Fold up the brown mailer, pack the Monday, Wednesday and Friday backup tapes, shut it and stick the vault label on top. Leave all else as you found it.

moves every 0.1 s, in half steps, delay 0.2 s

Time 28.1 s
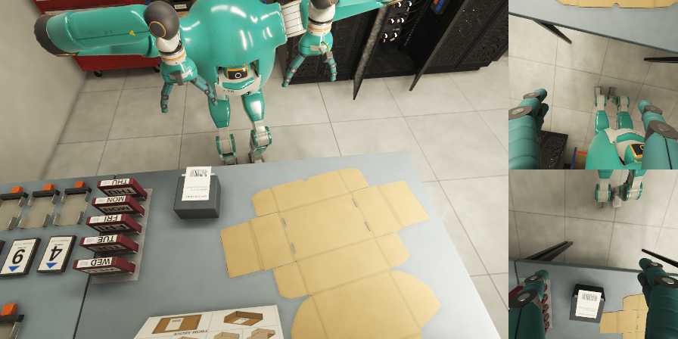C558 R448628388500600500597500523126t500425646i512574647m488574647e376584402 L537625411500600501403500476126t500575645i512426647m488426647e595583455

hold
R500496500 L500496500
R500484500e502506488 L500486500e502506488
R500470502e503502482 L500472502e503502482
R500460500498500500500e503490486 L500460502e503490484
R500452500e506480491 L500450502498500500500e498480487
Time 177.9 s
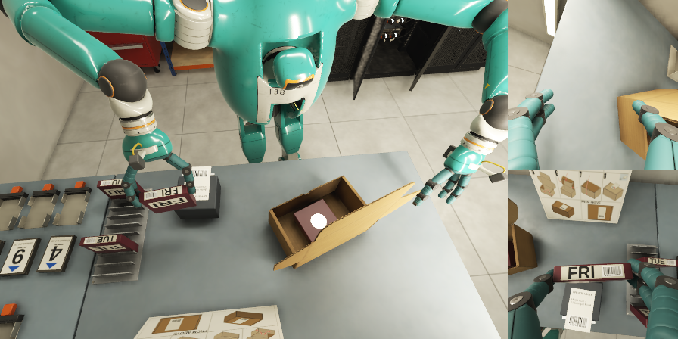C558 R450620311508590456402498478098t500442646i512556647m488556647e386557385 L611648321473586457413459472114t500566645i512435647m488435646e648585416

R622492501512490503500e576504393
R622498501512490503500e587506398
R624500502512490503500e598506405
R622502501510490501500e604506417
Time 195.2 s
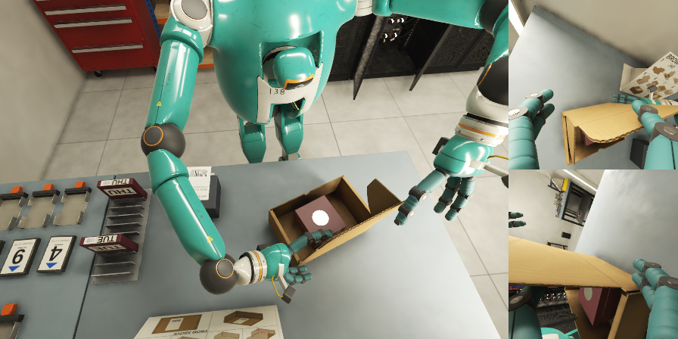C558 R530650285586545523469583453114t500434646i512565646m488565647e447608336 L575609296477584451412461474114t500566646i512435647m488435646e627567387

L468502539
L467504543500498500500
L469506545
L472508548
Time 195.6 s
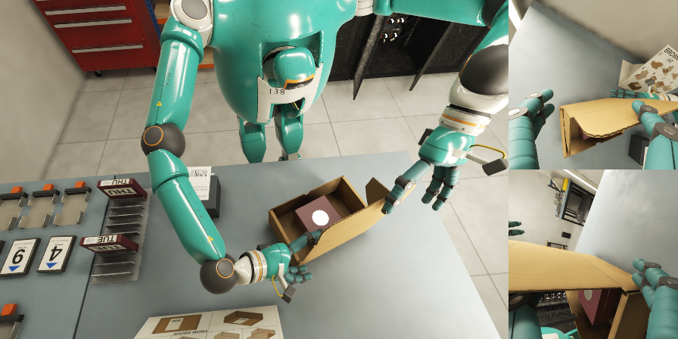C558 R530650285586545524470583453114t500434646i512565646m488565647e447608336 L570609302477584450412461474114t500566646i512435647m488435646e628567389

L474516549502502499500
L476524549505500497500t500501499
L476534549509500496500
L477542545514500496500
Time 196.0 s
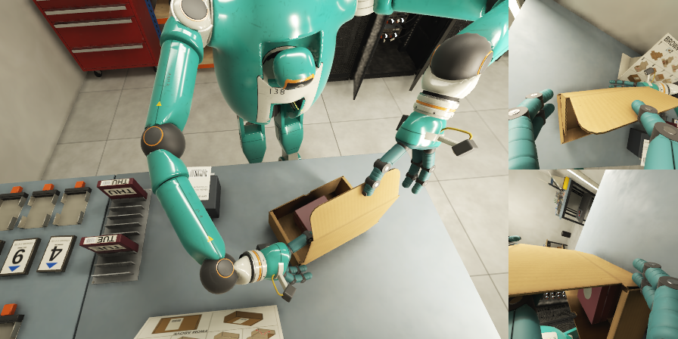C558 R530651285586545524471582451115t500433645i512565646m488565647e446608336 L564611312478584451412461473113t500565646i512435647m488435646e631566391

L481550536518500497500t500501500
Rm500499499 L487556525518500497500
Rt500502500 L494556515516500496500e488512484
L498550506514498496500
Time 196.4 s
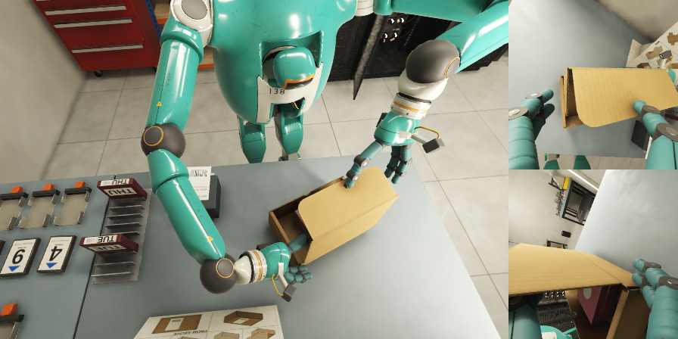C558 R530651285586545524471582451115t500433645i512565646m488565647e446608336 L560620320481589458412466467116t500568645i512435647m488435646e630567391

L500530500t500498501
L500514500t500497501
Rm500500501 Lt500496501
Rt500501501
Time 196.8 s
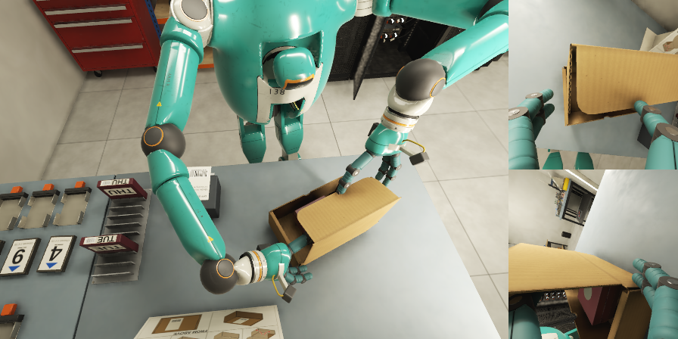C558 R530651285586545524470583452114t500434645i512565646m488565646e447608336 L560628322483592465412469464117t500569645i512435647m488435646e628569388

R499498496499502502500 Lt500496501
R498494493490506507500 Lt500496501
R494488492479510515500 L502506501t500495501
R485484494471512521500 L500506500
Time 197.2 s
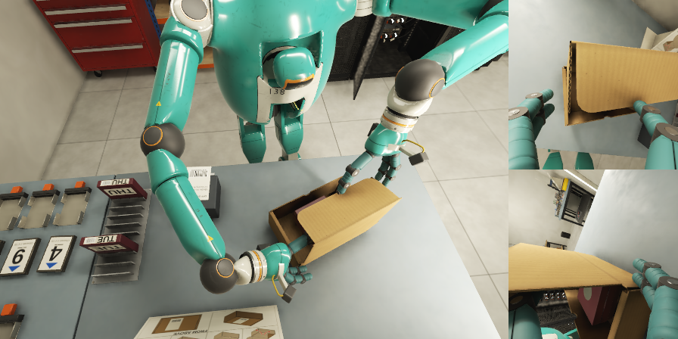C558 R530650285586546522469582451114t500434646i512565646m488565647e446608336 L559628322483592465412469464116t500568645i512435647m488435646e628570388

R478484498469514522500 L500506500
R466492511478514521500 L502506499t500496501
R454500522487512517500t500501500 L502506499
R444504522496508515500 L500506500501498498500t500496502
